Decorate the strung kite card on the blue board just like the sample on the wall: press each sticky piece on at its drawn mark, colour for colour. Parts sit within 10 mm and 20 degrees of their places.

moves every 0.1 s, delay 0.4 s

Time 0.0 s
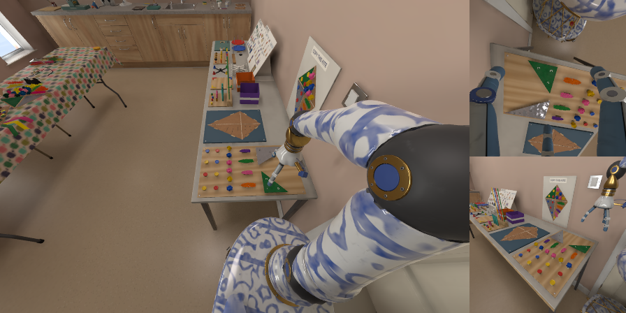C553 R550636336500600500403500526142t500418647i571541647m429541647e545530268

hold
R499502505500501500500t500506500i495497500m505497500
R497504513500503500500t500512500i490494500m510494500
R497515516500511501500i490494500m510494500
R497529514500522501500t500509499i491495499m509495499
R498539509500529500500t500506500i491495500m509495500
R499542505500531500500t500506500i490495500m510495500
R499543502501531500500t500506500i490494500m510494500
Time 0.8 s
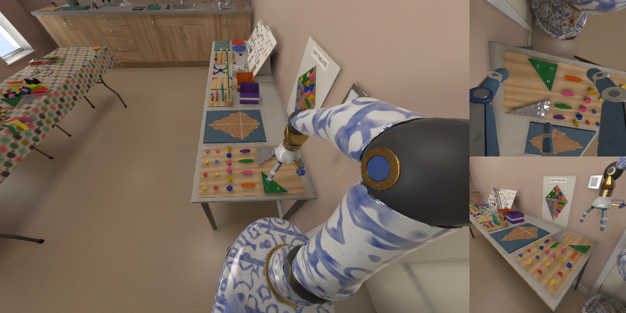C553 R549638340500600500405500530131t500427647i564537647m436537647e545530271

R500544502501531500500t500507500i491495500m509495500
R500543502500530500500t500507500i496498500m504498500
R500541502500529500500t500508500i497498500m503498500
R499533501500523500500t500497500
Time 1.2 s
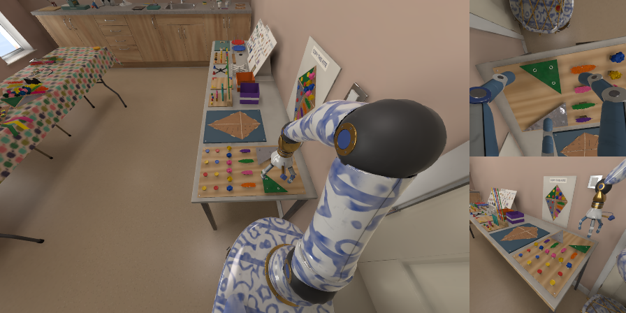C553 R548655343500600499426500567108t500435647i553531647m447531647e545534284

R499523500501514500500t500501500i492495499m508495499
R500512500501506500500i499499500m501499500
Rt500506500
Rt500505500i503502500m497502500
